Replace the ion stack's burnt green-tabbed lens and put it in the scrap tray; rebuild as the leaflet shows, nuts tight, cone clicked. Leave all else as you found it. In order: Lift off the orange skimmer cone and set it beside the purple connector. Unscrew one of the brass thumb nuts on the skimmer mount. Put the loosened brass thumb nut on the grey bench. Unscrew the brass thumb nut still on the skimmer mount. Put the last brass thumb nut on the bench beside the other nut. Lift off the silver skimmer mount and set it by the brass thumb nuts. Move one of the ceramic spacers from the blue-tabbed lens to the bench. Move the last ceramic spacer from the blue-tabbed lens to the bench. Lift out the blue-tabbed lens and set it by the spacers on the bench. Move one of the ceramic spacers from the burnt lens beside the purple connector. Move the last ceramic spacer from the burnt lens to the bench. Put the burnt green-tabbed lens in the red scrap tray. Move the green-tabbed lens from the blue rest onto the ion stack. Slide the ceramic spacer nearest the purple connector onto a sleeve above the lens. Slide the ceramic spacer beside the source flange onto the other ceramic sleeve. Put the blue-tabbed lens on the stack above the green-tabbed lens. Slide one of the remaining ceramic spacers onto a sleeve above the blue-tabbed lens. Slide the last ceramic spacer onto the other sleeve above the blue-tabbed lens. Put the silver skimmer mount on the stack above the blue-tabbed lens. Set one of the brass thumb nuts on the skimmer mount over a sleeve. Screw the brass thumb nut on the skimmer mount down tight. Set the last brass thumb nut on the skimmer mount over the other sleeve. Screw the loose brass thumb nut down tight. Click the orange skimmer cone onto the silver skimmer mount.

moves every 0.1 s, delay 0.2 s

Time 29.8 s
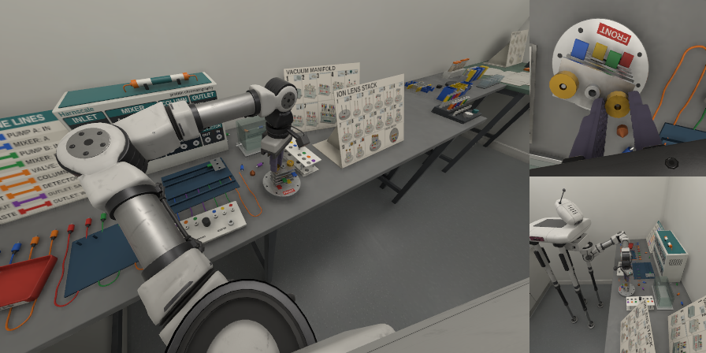C545 R512598359500600501466500406023e437545307

R500501500500440500500e500501500
R500501500500440500500e500501500
R501501500500440500500
R501501500500440500500e499503501
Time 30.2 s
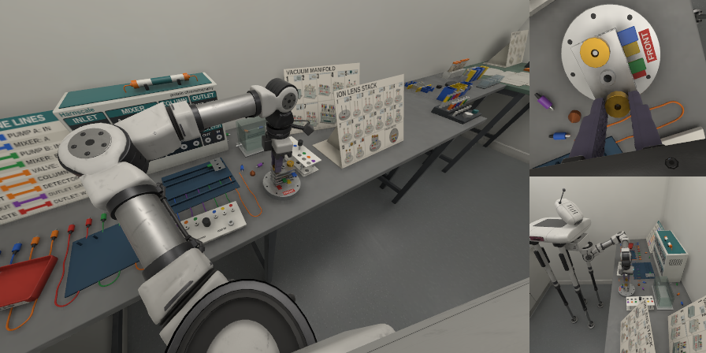C545 R512598359499600501556501417023e437545307

R501501500500439500500e500501501
R500501500500439500500e499504501
R500501500500440500500e500501500
R500501500500440500500e500499499
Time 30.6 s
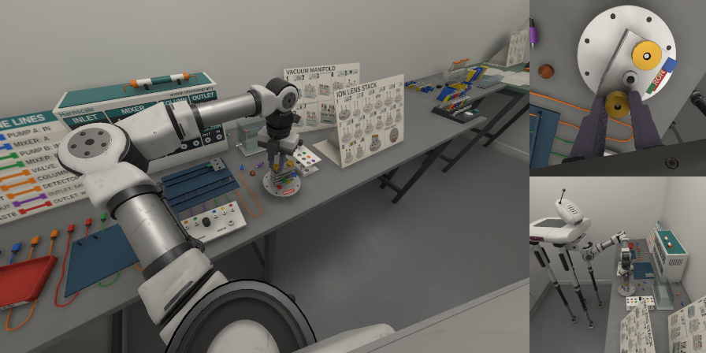C545 R512598359499600500597501476023e437545307

R501501500500440500500e500501501
R501501500500440500500
R500501500500440500500e499503501
R500501500500440500500e500501500
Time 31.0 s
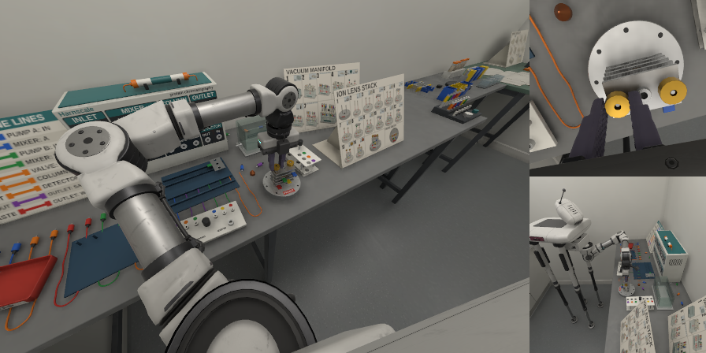C545 R512598359499600500583500556023e437545307

R500501500500440500500
R500501500500440500500e501493497
R500501500500443500510e500499500
R500501500500463500507
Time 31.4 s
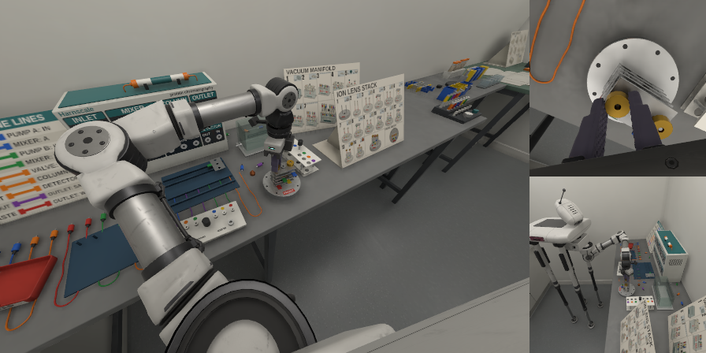C545 R512598359500600501515500599023e437543306

R500501500500484500500
hold
R500500500500504500500
R500500500500524500500
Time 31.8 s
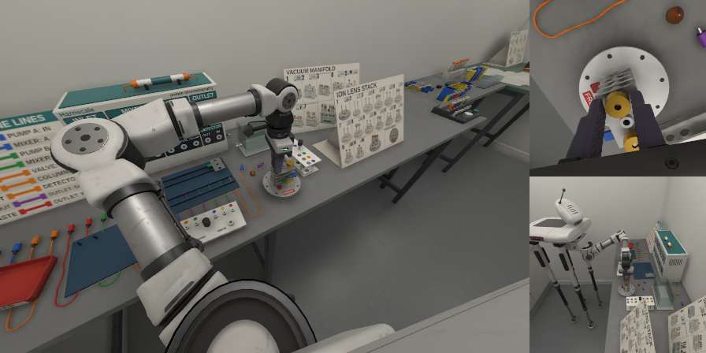C545 R512599359500600500471499596030e437543307

R500500500500545500500
R500500500500557500500
R500500500500560500500e497522507
R501500500500560500500
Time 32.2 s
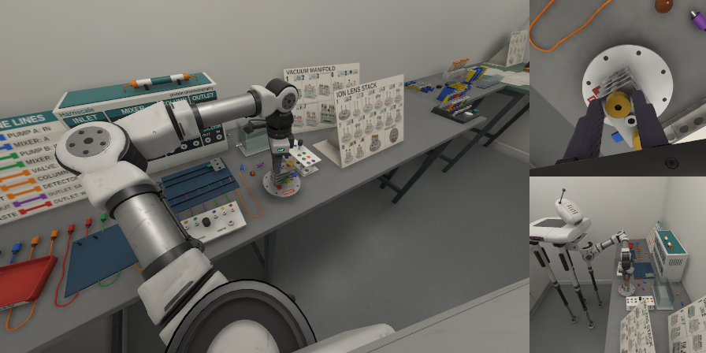C545 R512599359500600500511500599030e436547308

R500500500500560500500
R500500500500560500500
R500500500500560500500e499508502
R500500500500560500500e499502500
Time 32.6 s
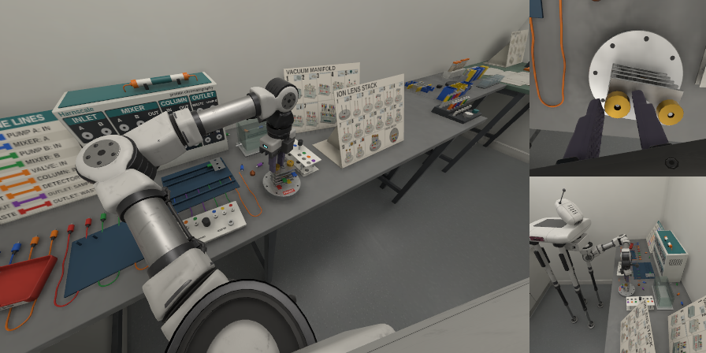C545 R512598359499600500581500559030e436555310

R500500500500560500500
R500500500500560500500e499502500
R500500500500560500500e500497499
R499500500500560500500
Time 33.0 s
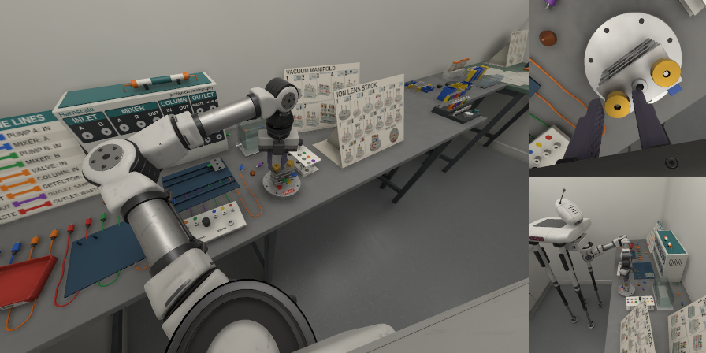C545 R512599359499600500598501479030e436556311

R500500500500561500500e500497499
R500501501500561499500e500498499
R500500500500560500500
R500500500500560500500e500500500
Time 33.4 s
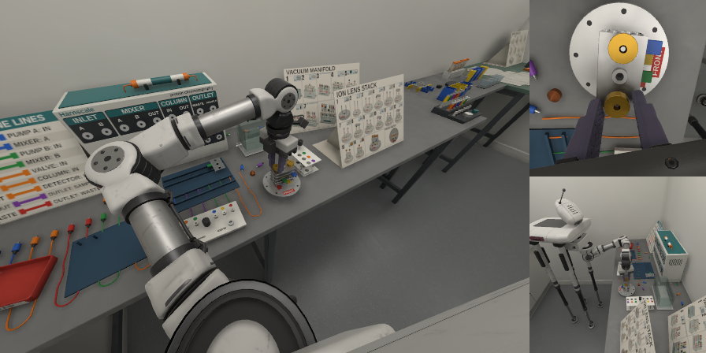C545 R512599359499600501541501409030e436555310

R500500500500560500500
R500500500500560500500e500500500
R500500500500560500500e501495499
R500500500500560500500
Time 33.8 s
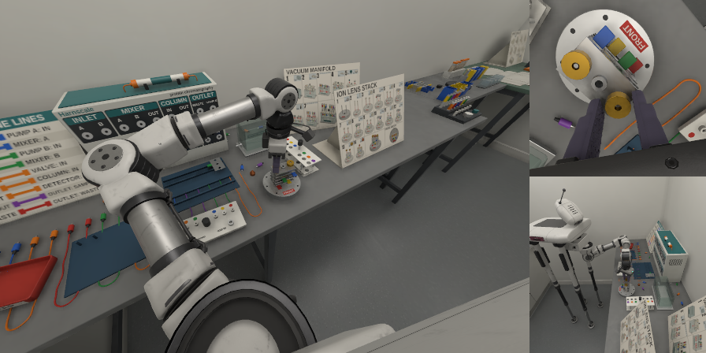C545 R512599359500600500470500405030e436556311

R500499500500560500500e500503501
R501500500500560500500e500499500
R500500500500560500500
R500500500500560500500e500497499
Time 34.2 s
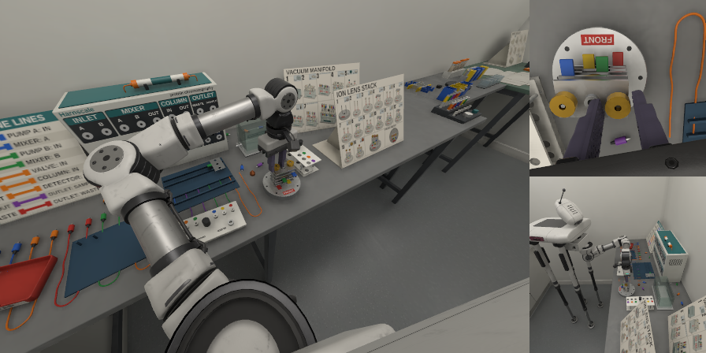C545 R512598359500600500409500459030e436556311

R500501500500561500500e500498499
R499500500500560500500
R500500500500556500500
R500500500500537500500
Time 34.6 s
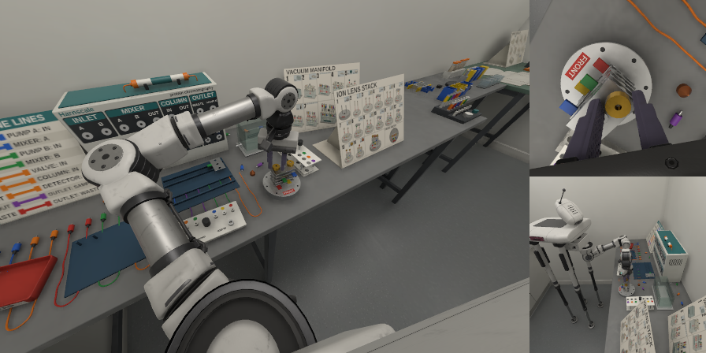C545 R512599359500600500408499540030e436556311

R500500500500516500500
hold
R500500500500500500470
hold
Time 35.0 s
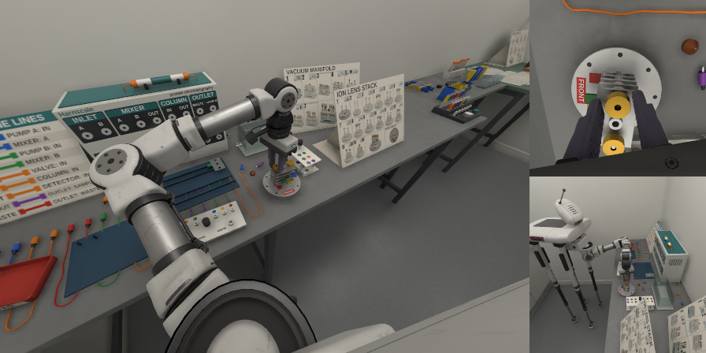C545 R512599359500600500434500575030e436559312

hold
hold
hold
hold
hold
